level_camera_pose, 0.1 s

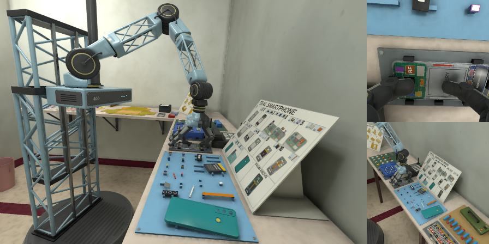R 79 307 811, -3 100 0, -100 -3 3, 43, tips 0 -33 155, 30 123 159, 0 33 159, -30 124 157. Camera 314, 1 22 97, 100 -6 0
R520577453497600500400497503043t500500500i500500500m500500500r500500500

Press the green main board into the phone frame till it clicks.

R519580453493600500400493504046t500497506i500502498m500500501
